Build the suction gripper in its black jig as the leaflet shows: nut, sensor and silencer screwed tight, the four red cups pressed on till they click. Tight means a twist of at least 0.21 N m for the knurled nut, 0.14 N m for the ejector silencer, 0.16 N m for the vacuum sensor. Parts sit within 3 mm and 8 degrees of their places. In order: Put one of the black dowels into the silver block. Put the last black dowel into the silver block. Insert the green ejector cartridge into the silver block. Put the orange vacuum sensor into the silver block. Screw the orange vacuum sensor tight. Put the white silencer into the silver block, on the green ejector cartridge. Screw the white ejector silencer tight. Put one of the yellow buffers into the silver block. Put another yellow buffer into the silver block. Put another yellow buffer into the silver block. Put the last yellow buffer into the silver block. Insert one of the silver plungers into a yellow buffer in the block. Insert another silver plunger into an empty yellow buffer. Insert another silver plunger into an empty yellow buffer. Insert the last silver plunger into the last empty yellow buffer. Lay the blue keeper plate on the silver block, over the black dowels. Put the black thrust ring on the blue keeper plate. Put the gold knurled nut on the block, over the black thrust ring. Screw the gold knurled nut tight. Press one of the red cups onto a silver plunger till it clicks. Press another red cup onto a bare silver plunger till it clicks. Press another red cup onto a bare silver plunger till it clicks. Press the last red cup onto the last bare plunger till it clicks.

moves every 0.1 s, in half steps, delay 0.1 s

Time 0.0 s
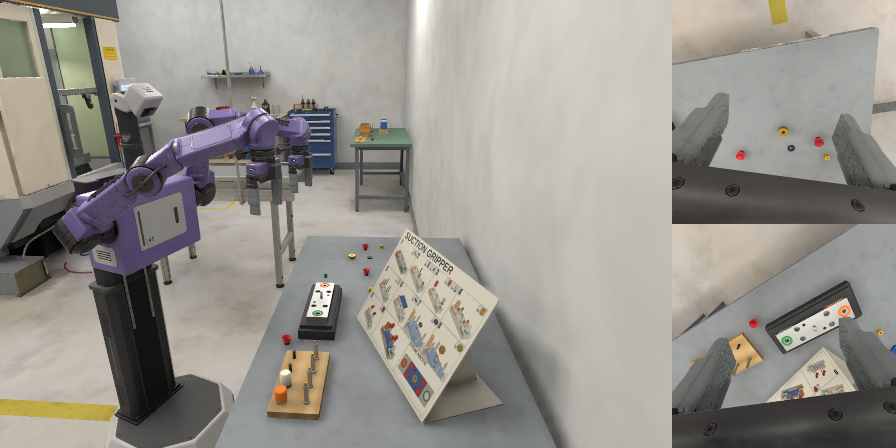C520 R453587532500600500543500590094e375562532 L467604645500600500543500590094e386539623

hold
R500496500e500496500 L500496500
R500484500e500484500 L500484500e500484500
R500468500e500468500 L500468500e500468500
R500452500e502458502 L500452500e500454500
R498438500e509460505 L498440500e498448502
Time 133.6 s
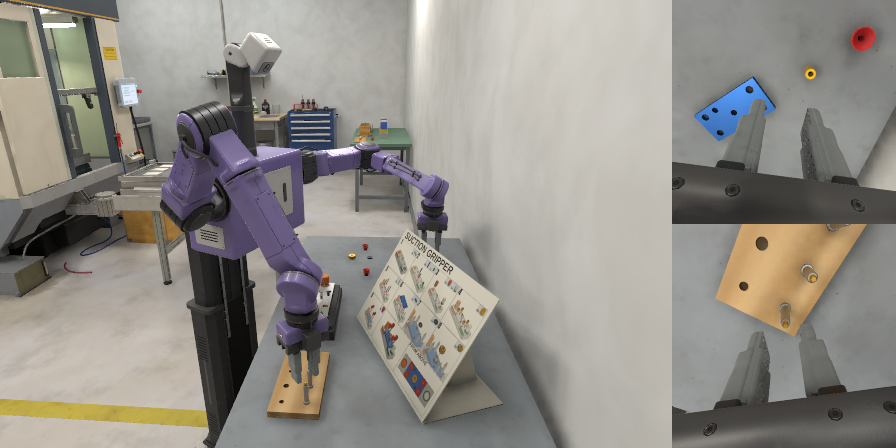C520 R484648436500600500583500556030e442524457 L583647589499600500600501490034e530576651

L520586509
L507566503
L500538500
hold
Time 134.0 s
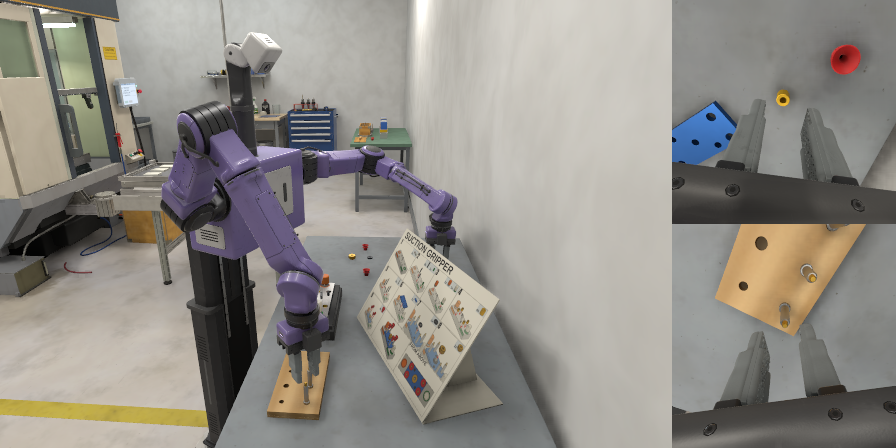C520 R484648436500600500583500556030e442524457 L587660591500600500600500490034e532578648

hold
hold
L498514498
L497528496
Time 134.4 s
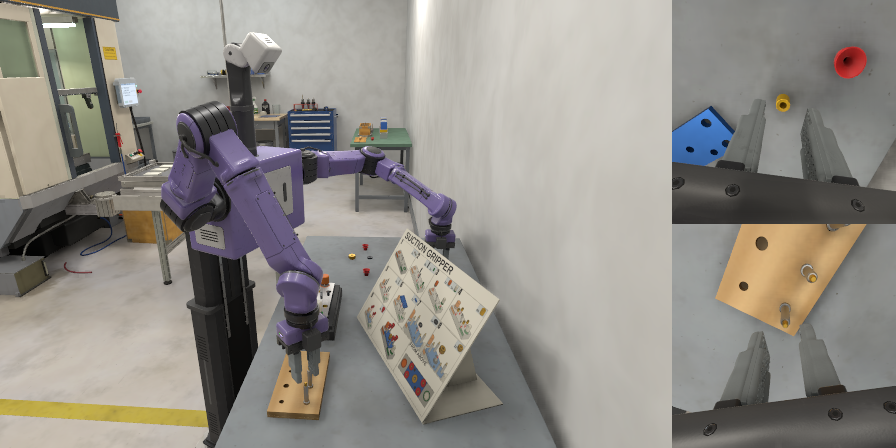C520 R484648436500600500583500556030e442524457 L587661591500600500600500490034e532578648

L497538496
L500534498
L500524500
hold
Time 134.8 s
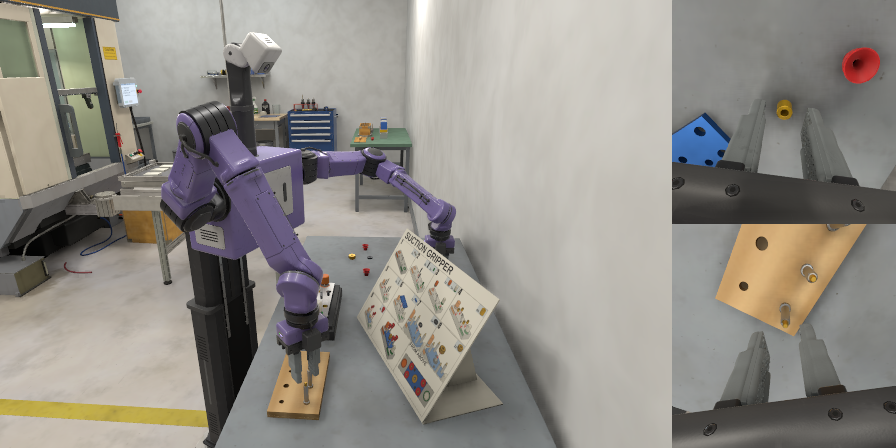C520 R484648435500600500583500556030e442524457 L586667591500600500600500490034e533580646

hold
L498498500498500500466
hold
hold
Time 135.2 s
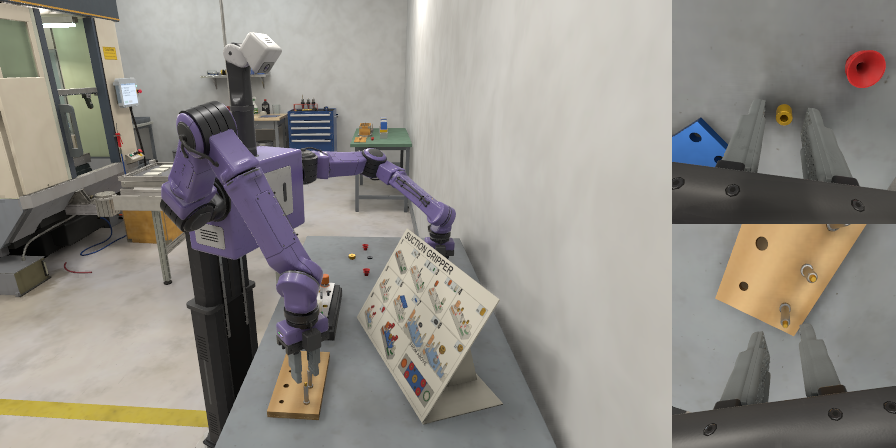C520 R484648435500600500583500556030e442524457 L586668591500600500600500490013e533580646

hold
L500498500
L500488500
L500472500
L500444498
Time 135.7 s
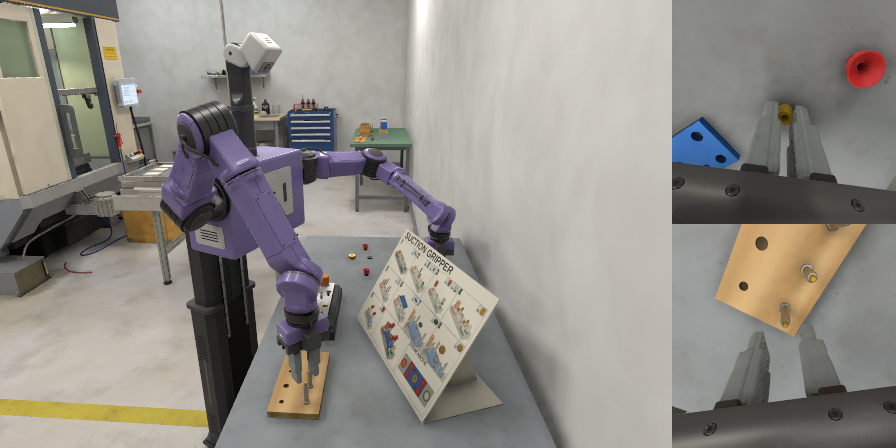C520 R484648435500600500583500556030e442524457 L586667591500600500600500490013e532579647

L498420498
L487402492e485480520
L474396486e485480522
L449408473e485484520
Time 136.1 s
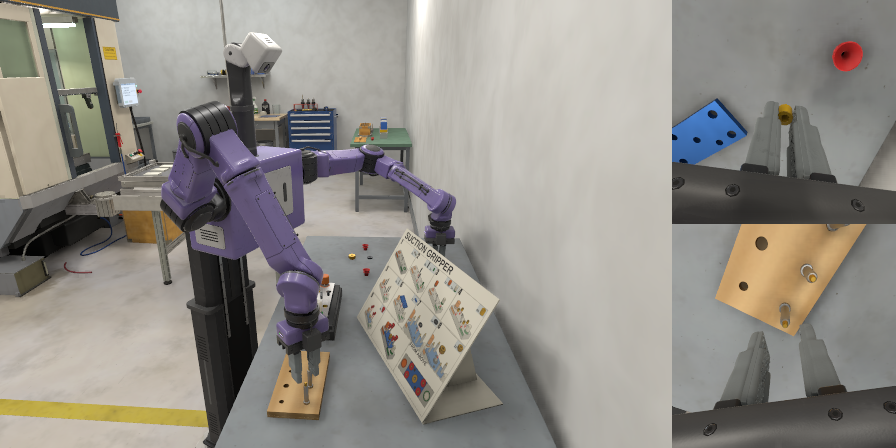C520 R484647436500600500583500556030e442523457 L585653590500600499600500490013e530576651

L429426460
L407452449
L394472441
L388490438
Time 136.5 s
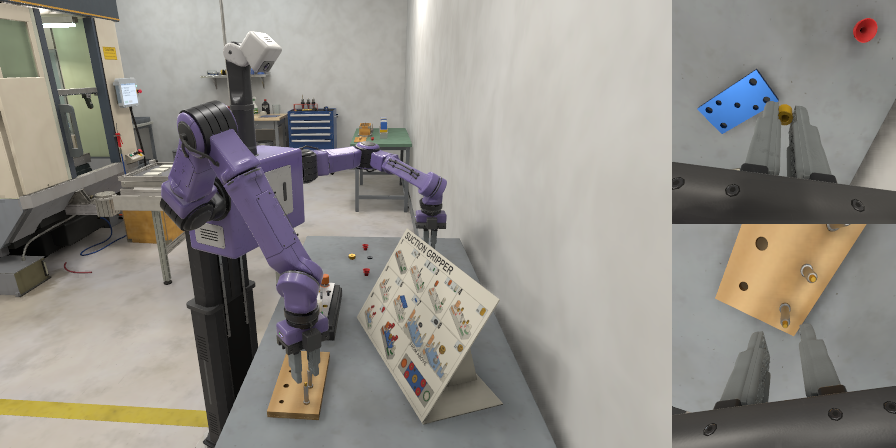C520 R484648436500600500583500556030e442523457 L572641583501600499600499491013e528573654

L386496438
L385500436
L383500437
L383502437e526502468
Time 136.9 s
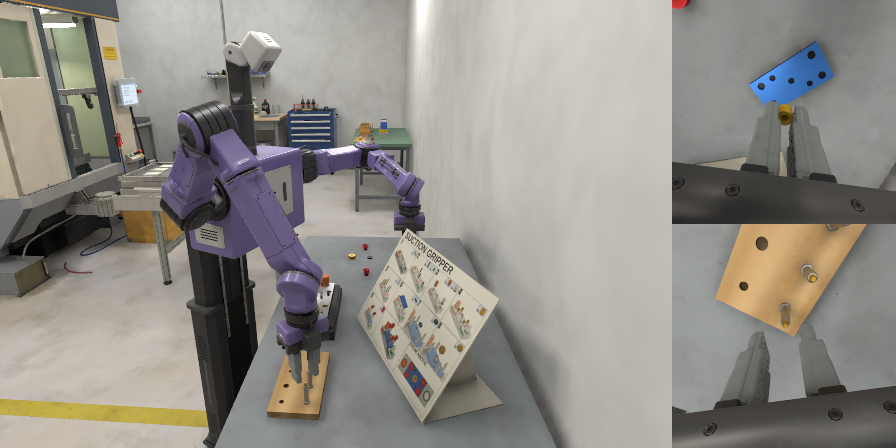C520 R484648436500600500583500556030e442523457 L553640572501600500600499491013e530572651

L384500439
L385500436
L385500436
L385500436e541494421
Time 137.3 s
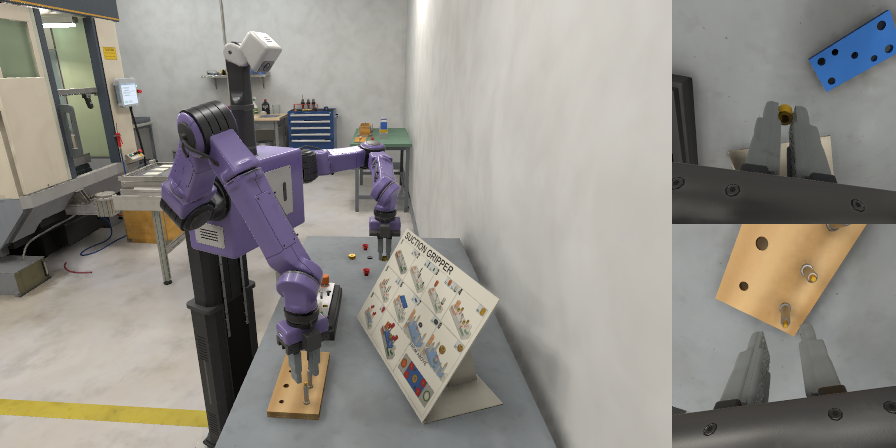C520 R484647436500600500583500556030e442523457 L532640561500600500600500491013e535572642

L386502438e540492405
L385502436e539492393
L388502438e533492384
L392516441e524502377
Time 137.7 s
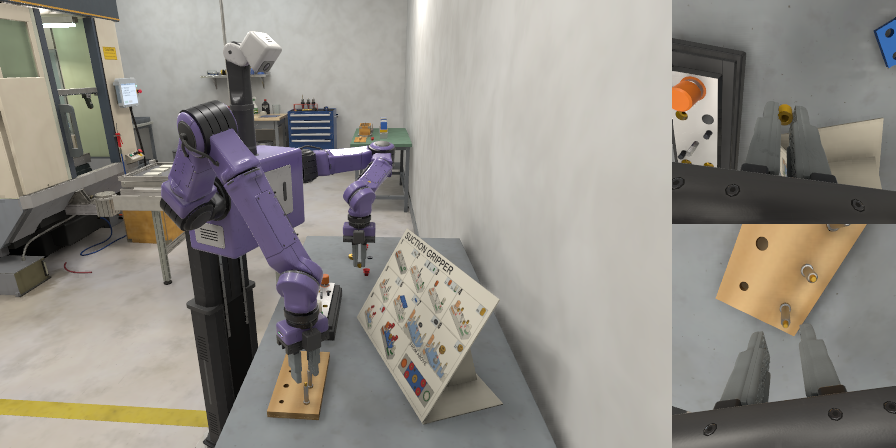C520 R484647435500600500583500556030e442523457 L512640550500600500600500491013e542570624

L403524446e517508384
L423540459e507520402
L447546472e503530429
L472546486e498532462
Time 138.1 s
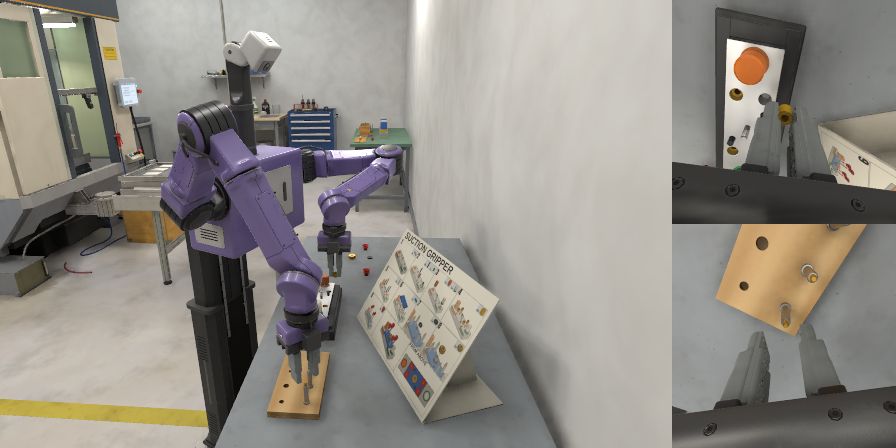C520 R484648435500600500583500556030e442523457 L496645541500600500600500490013e545572606

L489534494500500500500e499524480
L498518498
L500508500
hold
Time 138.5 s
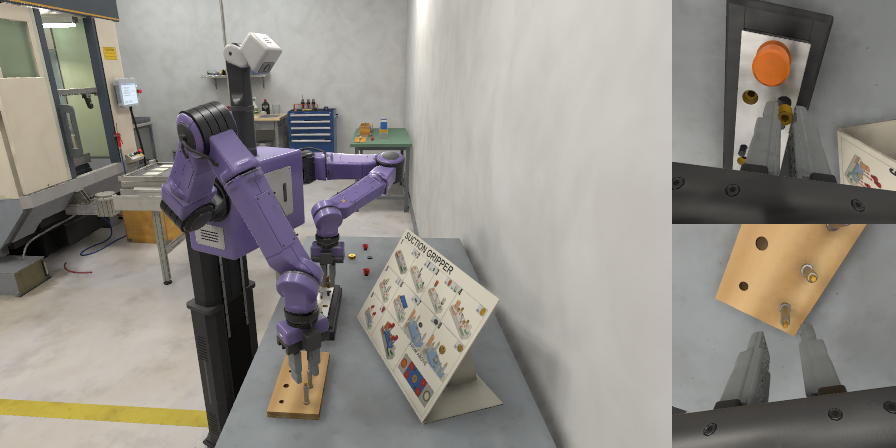C520 R484647436500600500583500556030e442524457 L494650540500600500600500490013e545576603

hold
hold
L498506500
L498514500
L498518500
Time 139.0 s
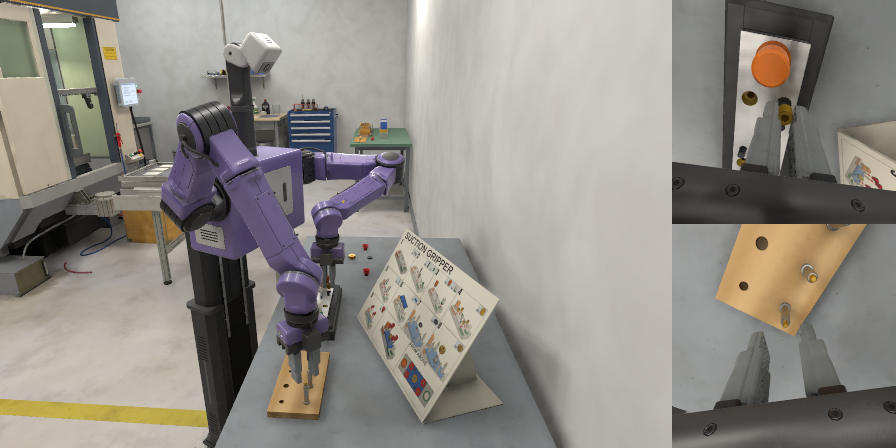C520 R484648436500600500583500556030e442524457 L493651540500600500600500490013e544576603

L500518502
L500516500
L500514500
L500510500
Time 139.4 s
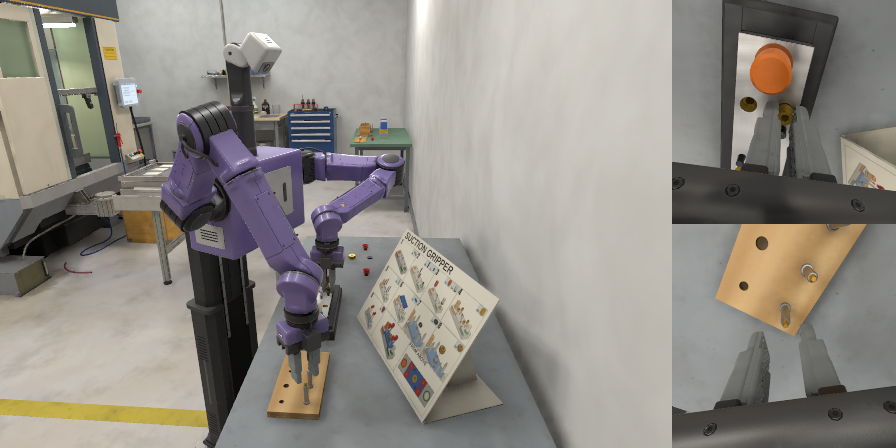C520 R484648435500600500583500556030e442524457 L493654540500600500600500490013e544578603

hold
hold
hold
R500516502
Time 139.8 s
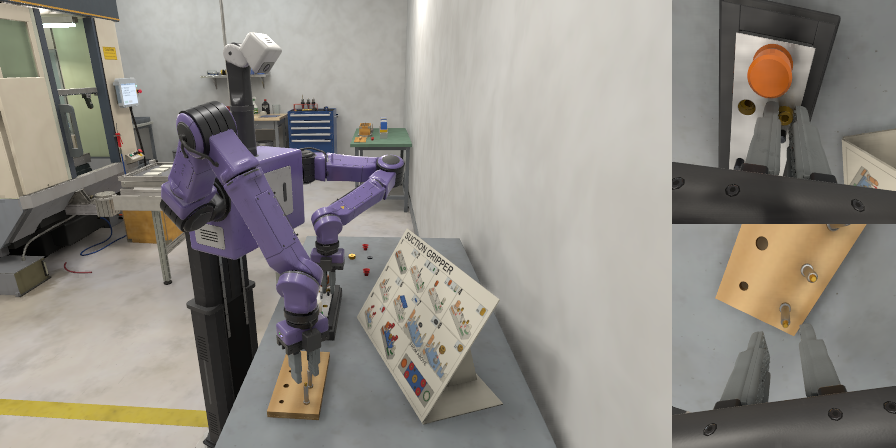C520 R484648435500600500583500556030e442524457 L493655540500600500600500490013e544578603

R503534504
R503548504
R502550502
R500546500
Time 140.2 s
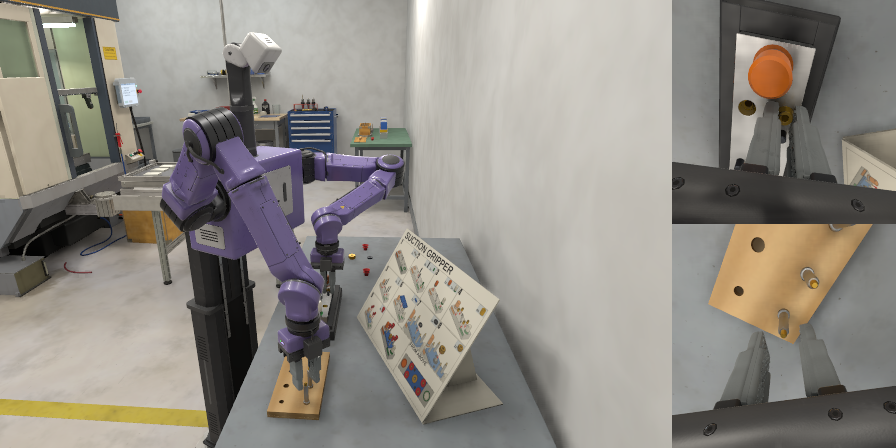C520 R485654436500600500583500556030e446528456 L493655540500600500600500490013e544578603

R500540500
R500526500
hold
hold
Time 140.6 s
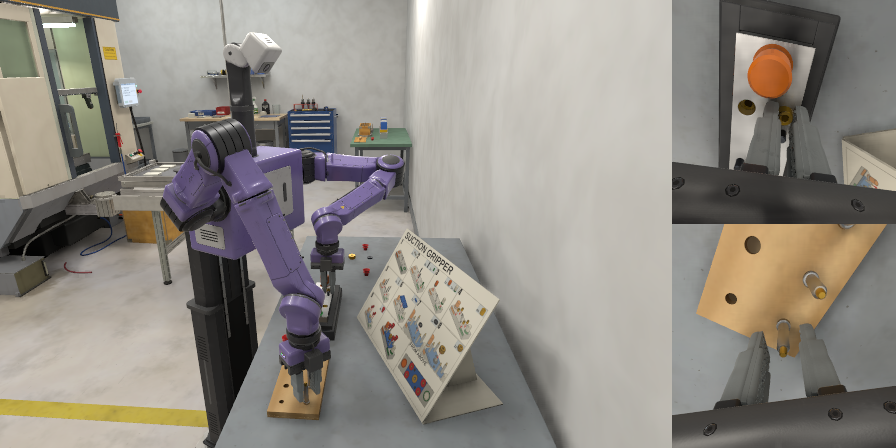C520 R485660436500600500583500556030e449531454 L493655540500600500600500490013e544578603

R498500502500500500471 L500500500500500500510
L500500500500500500509
hold
hold
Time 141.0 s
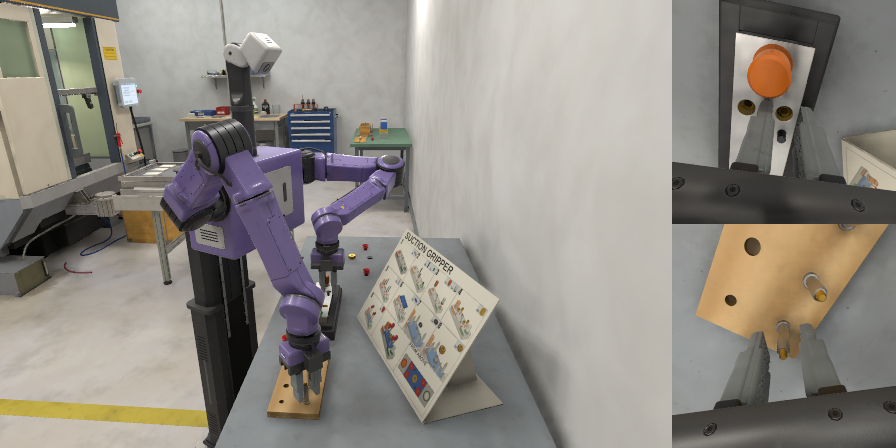C520 R485660436500600500583500556030e449531455 L493655540500600500600500490022e544578603

hold
hold
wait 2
R500498500 L498498500
R500490500 L500486500
